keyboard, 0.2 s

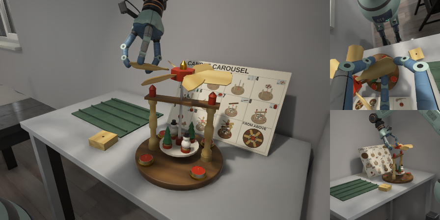R -70 113 570, -21 82 -53, -25 48 84, 48, tips 0 -33 146, 27 16 146, -29 15 147. Base. Camera 399, 0 40 92, 100 -1 0

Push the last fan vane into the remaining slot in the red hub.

> d7 f8 w4 x15
